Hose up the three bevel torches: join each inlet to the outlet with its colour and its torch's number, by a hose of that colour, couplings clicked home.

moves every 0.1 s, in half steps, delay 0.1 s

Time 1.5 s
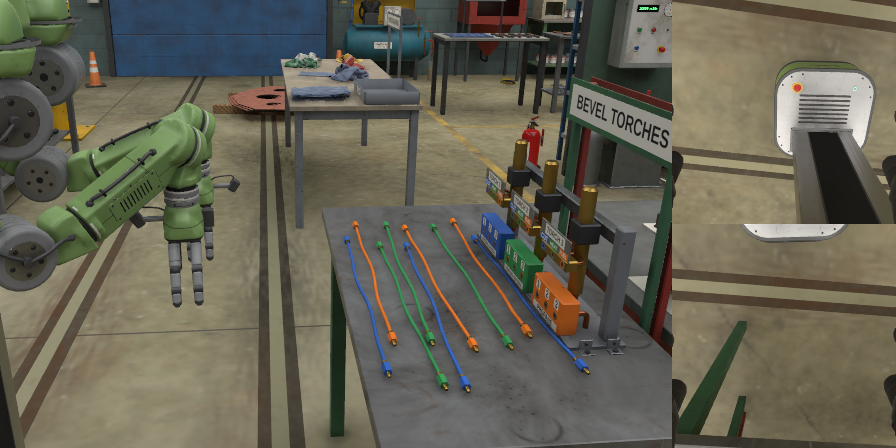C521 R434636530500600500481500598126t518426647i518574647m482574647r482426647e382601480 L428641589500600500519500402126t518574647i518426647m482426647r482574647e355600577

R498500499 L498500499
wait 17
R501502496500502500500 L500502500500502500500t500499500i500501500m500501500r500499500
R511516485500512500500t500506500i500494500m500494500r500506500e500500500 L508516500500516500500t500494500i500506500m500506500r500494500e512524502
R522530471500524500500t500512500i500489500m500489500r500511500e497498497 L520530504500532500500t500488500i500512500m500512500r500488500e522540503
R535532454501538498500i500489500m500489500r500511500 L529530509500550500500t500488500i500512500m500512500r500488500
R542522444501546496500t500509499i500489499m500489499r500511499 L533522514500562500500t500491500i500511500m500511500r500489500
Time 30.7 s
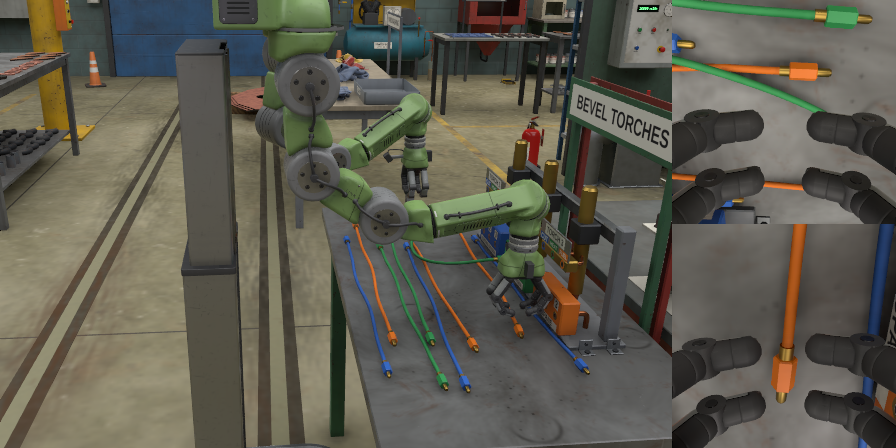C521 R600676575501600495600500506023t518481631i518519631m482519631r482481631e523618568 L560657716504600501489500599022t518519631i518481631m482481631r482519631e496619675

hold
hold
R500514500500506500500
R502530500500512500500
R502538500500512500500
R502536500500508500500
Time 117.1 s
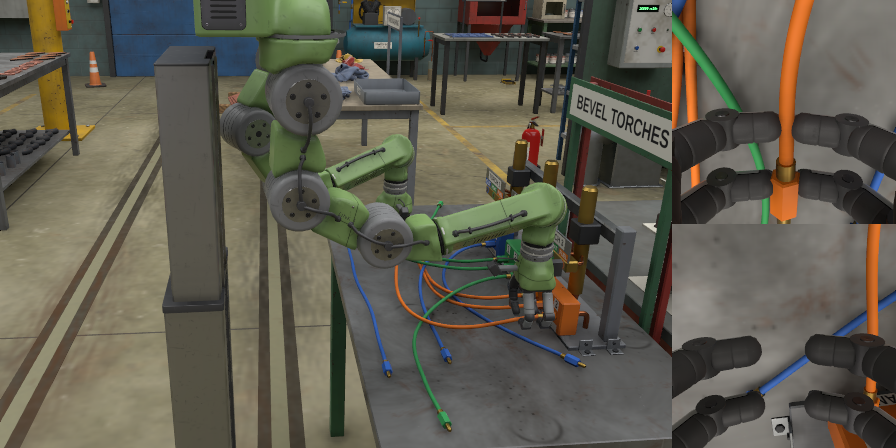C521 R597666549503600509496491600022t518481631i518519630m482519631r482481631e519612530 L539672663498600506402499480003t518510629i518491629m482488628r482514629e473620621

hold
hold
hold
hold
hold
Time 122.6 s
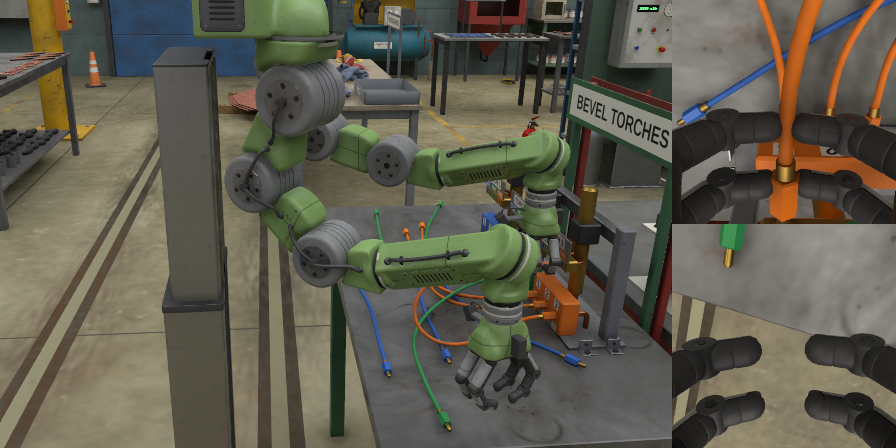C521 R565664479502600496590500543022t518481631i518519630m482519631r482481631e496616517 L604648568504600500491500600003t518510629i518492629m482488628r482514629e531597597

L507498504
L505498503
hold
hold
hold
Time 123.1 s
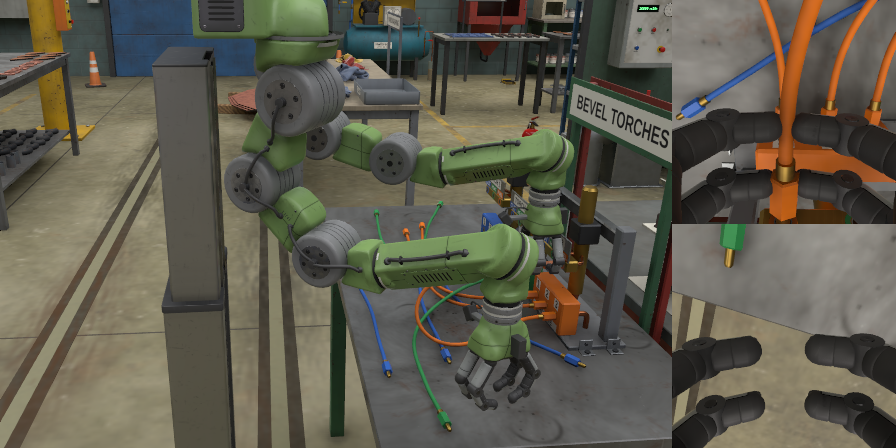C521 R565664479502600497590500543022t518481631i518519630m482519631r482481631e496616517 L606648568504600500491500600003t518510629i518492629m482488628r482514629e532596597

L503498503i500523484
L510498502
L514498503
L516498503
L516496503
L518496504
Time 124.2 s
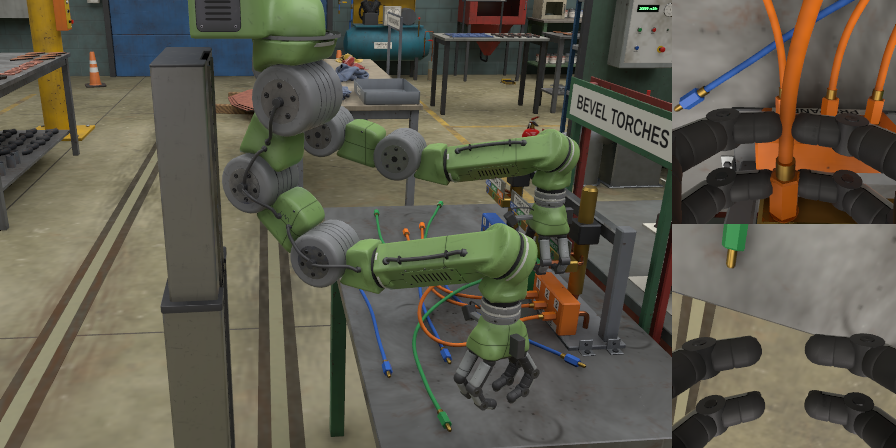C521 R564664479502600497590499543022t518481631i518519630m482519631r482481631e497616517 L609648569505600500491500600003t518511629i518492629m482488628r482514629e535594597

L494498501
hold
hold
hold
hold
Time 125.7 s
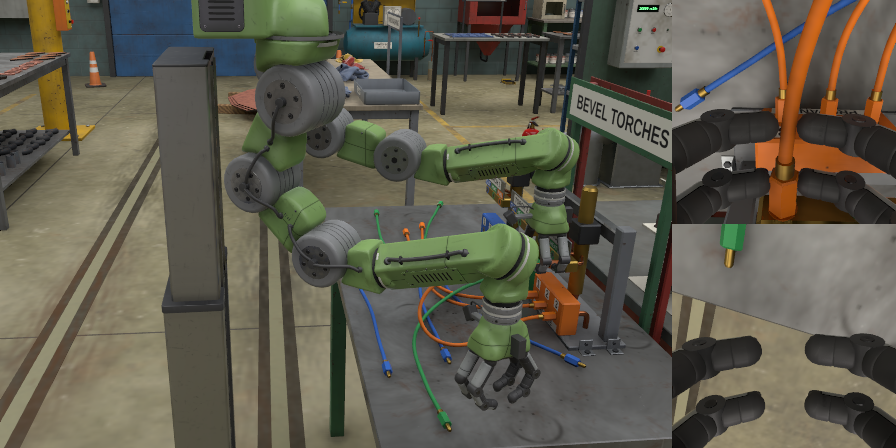C521 R565664479502600497590500543022t518481631i518519630m482519631r482481631e496616517 L609647569504600500491500600013t518516630i518487630m482484630r482516630e534594597

L464458506i500498500m500498500r500502500
L426460518500490500500t500499500m500501500r500501500
L396472534500478500500i500501500m500501500r500499500
Re502498498 L389492557500470502500r500499500e413546540
L399508578502466502500e418546547
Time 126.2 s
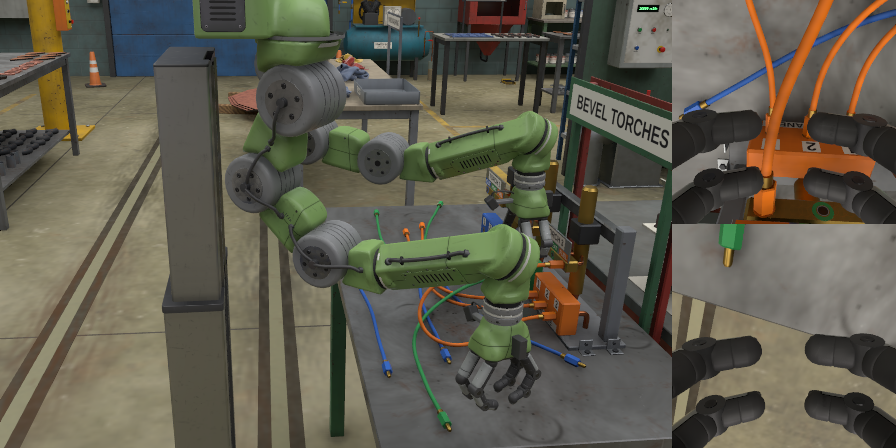C521 R565664479502600497590500543022t518481631i518519630m482519631r482481631e496616517 L596639572506600500484501599023t518519630i518480630m482481630r482520631e523598601

Re502502498 L415524596501464504500e421536552
L426530604501462504500e421528552
L431534608501462504500e424528549
L433534608502464502500e424528545
L433536610502464502500e424524538
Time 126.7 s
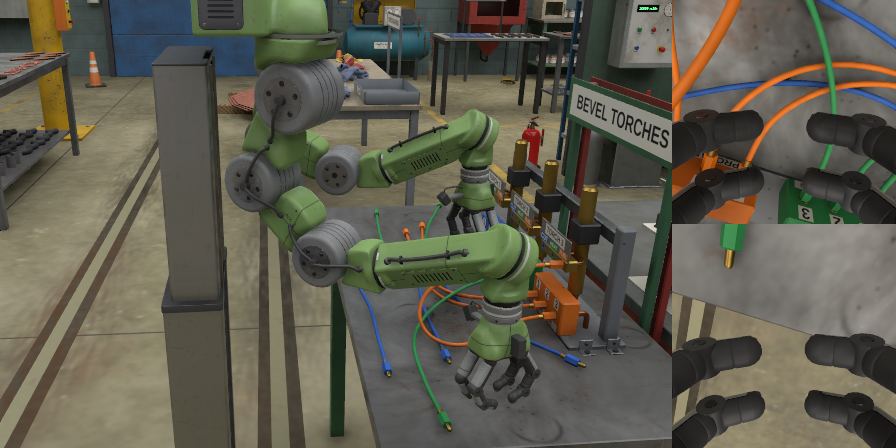C521 R565664479502600497590500543022t518481631i518519630m482519631r482481631e497616517 L575644595505600501454501589022t518519630i518481630m482481630r482519631e501608614

L431534610502462502500e423522532
L431534610502462502500e429522525
L433534610502464502500
L433534608502464502500
L433534608502464500500
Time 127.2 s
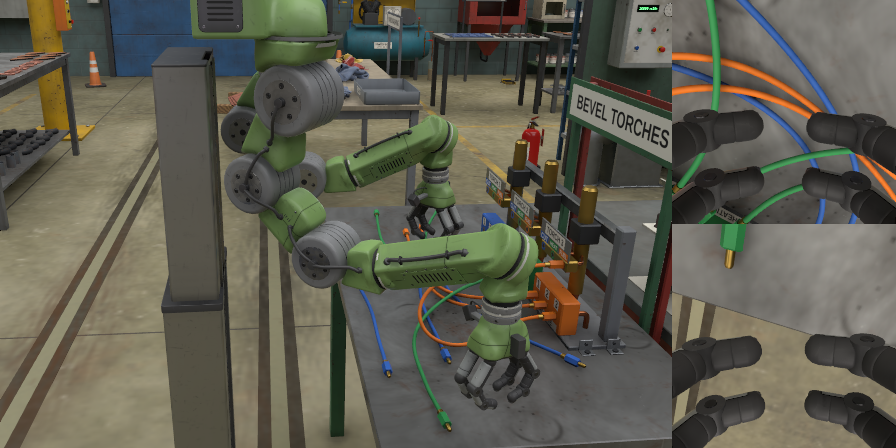C521 R565664479502600497590500543022t518481631i518519630m482519631r482481631e497617517 L556653625504600502427501568022t518519630i518481630m482481630r482519631e479615622

L431534608502462500500
L431534610502462500500
L431534608502464502500
L498498500500500500500
L498500500
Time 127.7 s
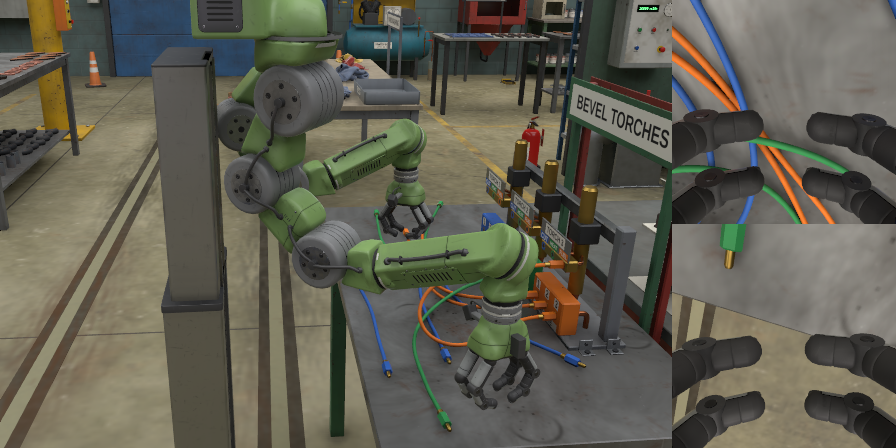C521 R565664479502600496590500543022t518481631i518519630m482519631r482481631e497617517 L545659643503600503414501550022t518519630i518481630m482481630r482519631e472617621

hold
hold
hold
L514506503500496500500
L529514508500492500500
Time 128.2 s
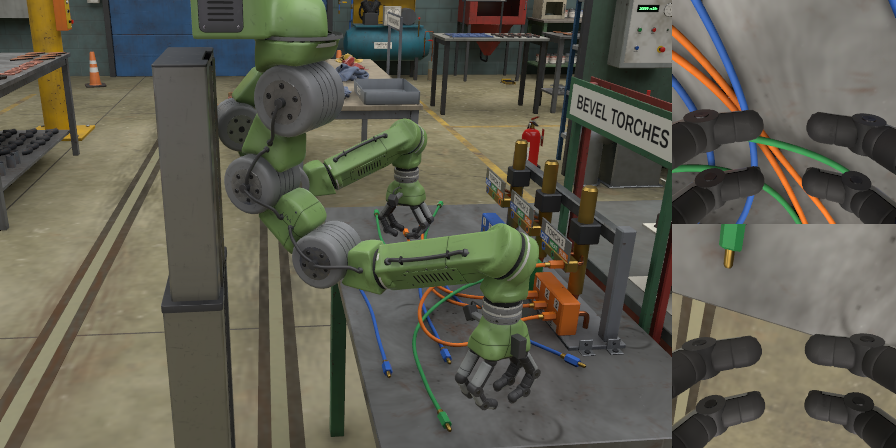C521 R565664479502600496590500543022t518481631i518519630m482519631r482481631e497617517 L546659643503600503413501550022t518519630i518481630m482481630r482519631e472617621

L530522529500486500500
L515530551500482500500
L486528564500478498500
L456520568502478498500
L438514566502478498500
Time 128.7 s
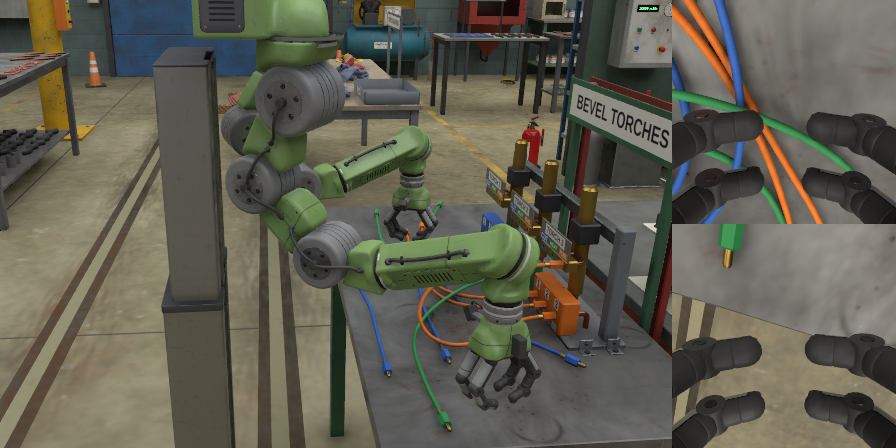C521 R565664479502600496590500543022t518481631i518519630m482519631r482481631e497617517 L547666656502600503406501535022t518519630i518481630m482481630r482519631e477619623

L434514565502478500500
L435514563502478500500
L437514564502480500500
L439514564502480502500
L438514566502478502500
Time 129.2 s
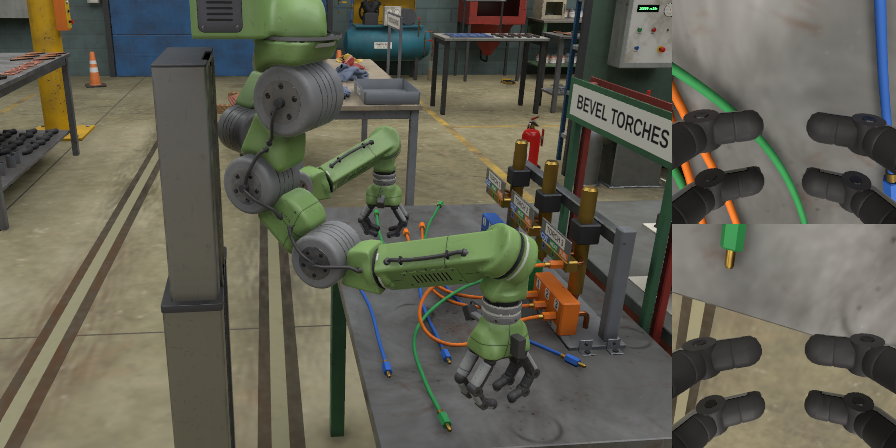C521 R565664479502600497590500543022t518481631i518519630m482519631r482481631e497617517 L533669670502600504402501519022t518519630i518481630m482481630r482519631e473620620

L437516564502478500500
L435518561502478500500
L438522558502480500500
L444522551502482502500
L454522541502486502500
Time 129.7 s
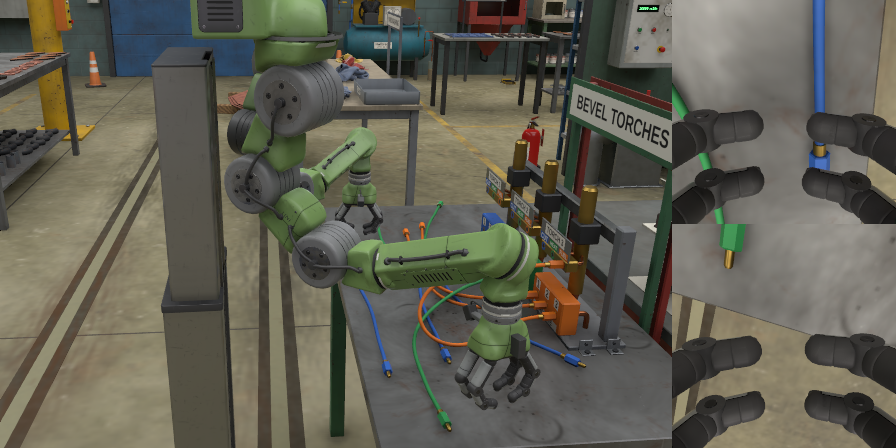C521 R565664479502600497590500543022t518481631i518519630m482519631r482481631e497617517 L517674686501600504400501500022t518519630i518481630m482481630r482519631e473622620

L465518529502488500500
L480510516e502510502
Le500508500
hold
hold
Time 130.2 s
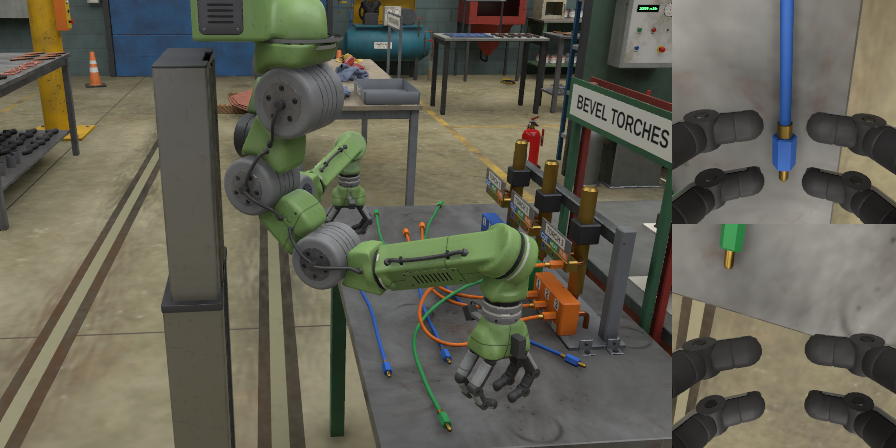C521 R565664479502600496590500543022t518481631i518519630m482519631r482481631e497617517 L511677691500600505400501493022t518519630i518481630m482481630r482519631e474624622

L498500500
hold
L498508502
L498522500500500502500
L498534498
L498538498
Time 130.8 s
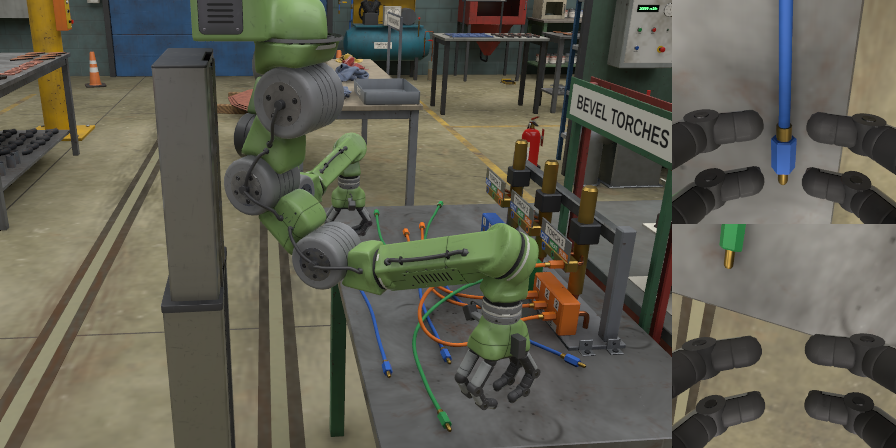C521 R565664479502600496590500543022t518481631i518519630m482519631r482481631e497617517 L511680691499600505400500493022t518519630i518481630m482481630r482519631e474625622

L498532500
L498524500
L498516500
hold
hold
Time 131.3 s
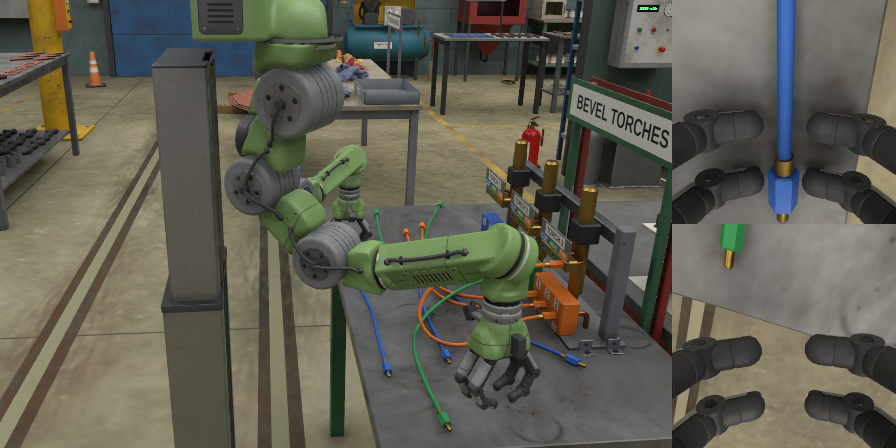C521 R565664479502600496590500543022t518481631i518519630m482519631r482481631e497617517 L511686691499600505400499493021t518519630i518481630m482481630r482519631e474626621

hold
L496504499t500496501i500504501m500505500r500495500
L496506499
Li500504501m500505500r500495500
Lt500497501i500504501m500499500r500499500
Li500504501
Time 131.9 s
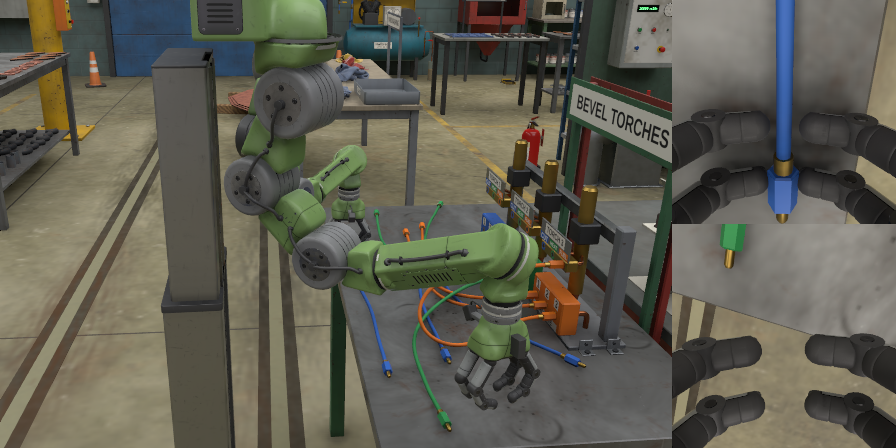C521 R565664479502600497590500543022t518481631i518519630m482519631r482481631e497617517 L511686691499600505400500493014t518515630i518485630m482484631r482516631e474626621

Lt500498501i500504501
Lt500497501i500504501m500501500
Li500504501m500501500
Lt500497501i500504501
Lt500497500i500505500r500500499
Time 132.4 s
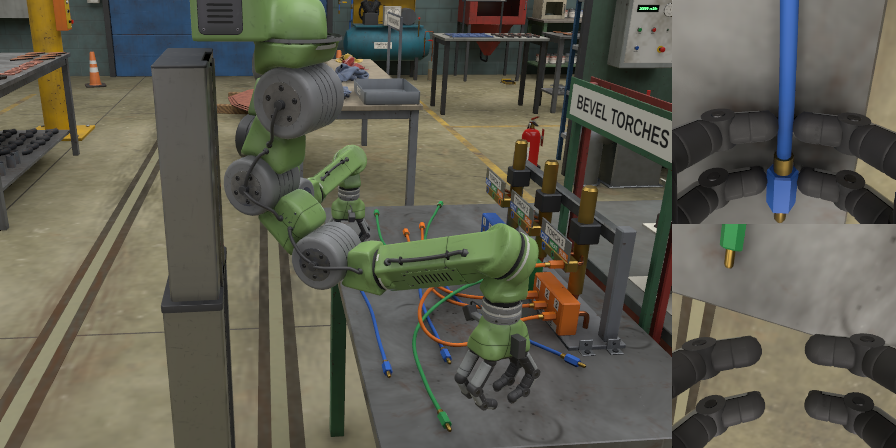C521 R565664479502600497590500543022t518481631i518519630m482519631r482481631e497617517 L511686691499600505400500493006t518512630i518489631m482483631r482516631e474626621

Lt500499500i500501500
Lt500495497i500509495m500510495r500490495
Lt500490493i500518488m500519489r500481489
Lt500485489i500524482m500525483r500475483
Li500523484m500523485r500477485
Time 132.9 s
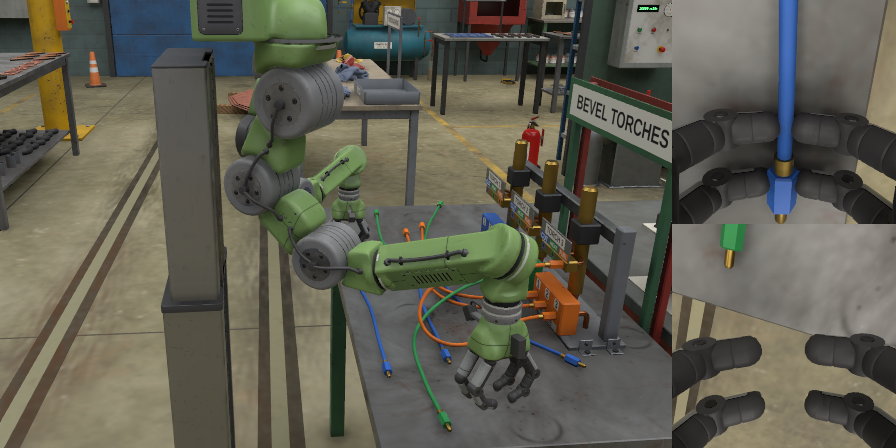C521 R565664479502600496590500543022t518481631i518519630m482519631r482481631e497617517 L511687691499600505400500493004t518510629i518491629m482486629r482514629e474626621

Lt500486491
hold
R499500504 L498500498500500500500
R498502520500502500500 L500484498
R497506540500504500500 L508460500
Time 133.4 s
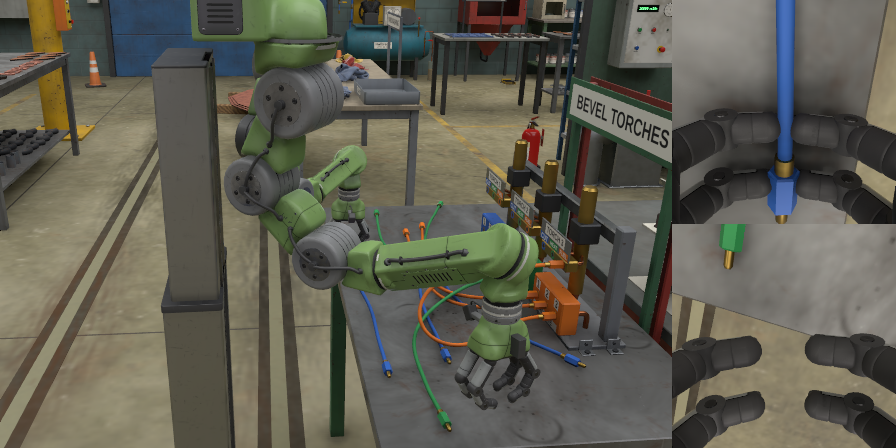C521 R565664481502600496591500542022t518481631i518519630m482519631r482481631e496618517 L511686691499600505400499493003t518510629i518491629m482486629r482514629e474626621

R496510565500508500500 L540434503
R496514583500510500500 L575426502r500477485
R493518595500512500500 L606440501
R495516595500512500500 L622464503
R497516596502512500500e475504511 L625480501500504500500i500523484
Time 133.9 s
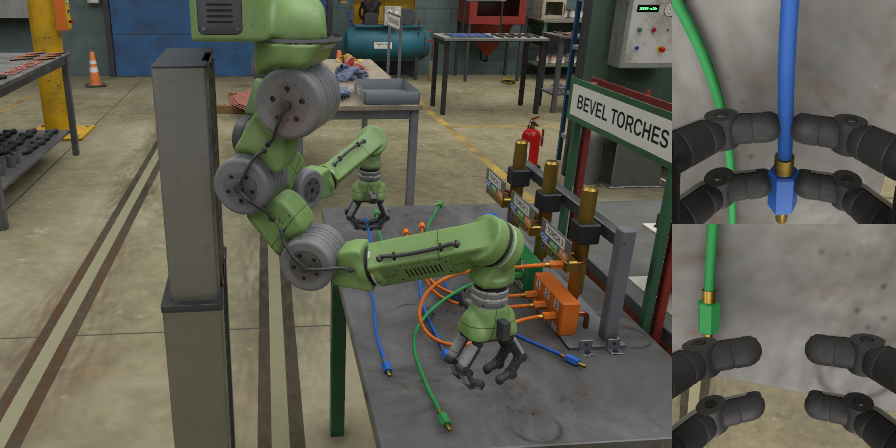C521 R564667499502600495594500535022t518481631i518519630m482519631r482481631e491620521 L528672691499600505400499493003t518510629i518491629m482486629r482514629e479622628

R497516596502510498500e489496506 L618488502500512498500e567490548
R493518595502510498500 L594492500499532496500
R485518593502512498500 L572494500497550495500
R469512585502512498500 L559492501497558495500
R450510577502510500500 L555494500499560496500
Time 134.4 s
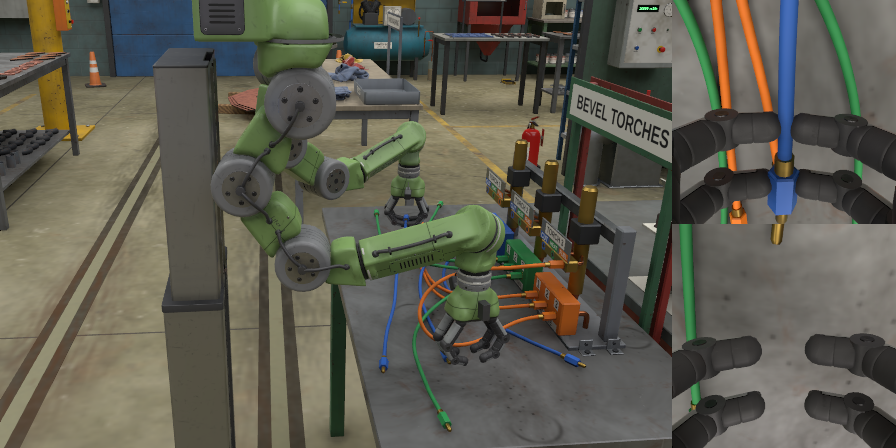C521 R562672523502600495597500525022t518481631i518519630m482519631r482481631e486621523 L553670692501600504402500519003t518510629i518491629m482486629r482514629e494619639

R433508563502510500500 L555494500499560496500
R419506550502512500500 L557494500497560495500
R413504542502512500500 L557494500497560495500
R413504542502510500500 L557494500497560495500
R419506550502510500500 L557496500497560495500
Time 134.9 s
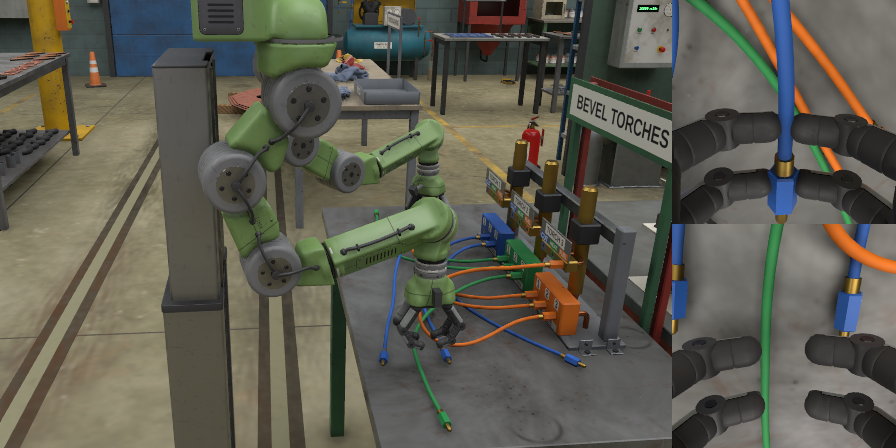C521 R544673538501600495599499516022t518481631i518519630m482519631r482481631e472622519 L568669692505600500425504566003t518510629i518491629m482486629r482513629e503617644

R429508562502512502500 L557500500498560498500
R442508575502512502500 L555512500498560498500
R457508583502512502500 L553520502497560497500
R465510582502510500500 L547524502497554497500
R472508580502510500500 L541522501498548498500
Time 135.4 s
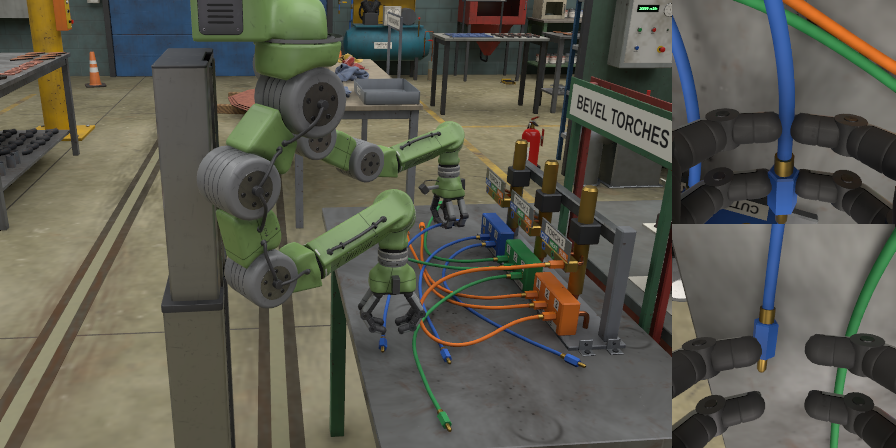C521 R529675556501600494600500506022t518481631i518519630m482519631r482481631e469623510 L583672693505600494469508595003t518510629i518491629m482486629r482513629e515612651

R477508567502508500500 L535520500500534498500
R483504549502506502500 L529516500500520498500
R490502528 L516508500
hold
L498498498500500500500
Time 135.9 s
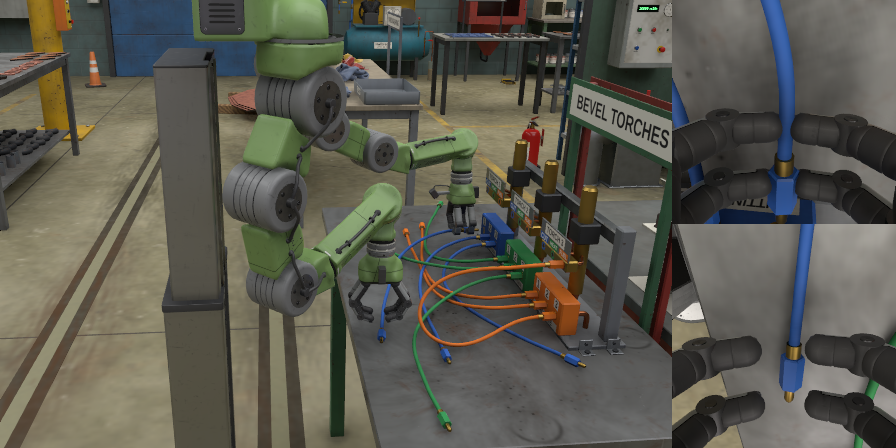C521 R525677569500600494600500500022t518481631i518519630m482519631r482481631e477630513 L591677693504600492490509599003t518510629i518491629m482486629r482513629e524607655

hold
hold
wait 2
L498496498
hold
hold
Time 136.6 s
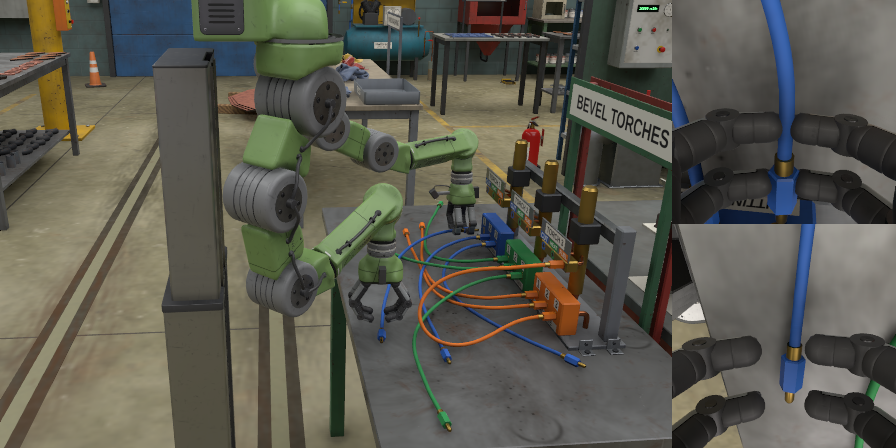C521 R525677569500600495600500500022t518481631i518519630m482519631r482481631e477630513 L591677693504600492490509599003t518510629i518491629m482486629r482513629e524607655

L497496497
hold
hold
hold
R500508508500490498500e507512506 L505498497e502496500
R503518515500482498500 L511498496
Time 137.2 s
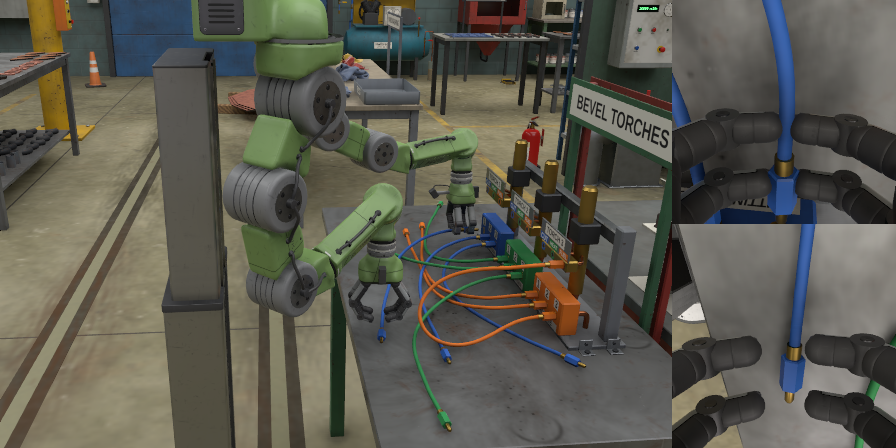C521 R525677570500600495600500503022t518481631i518519630m482519631r482481631e478630514 L591677693504600492490509599003t518510629i518491629m482486629r482513629e524607655

R502524517500476500500 L513498497
R503526513500478500500 L513496499
R500528508502484500500 L509498498
R500526502 L509496498
R498522498 L507496497
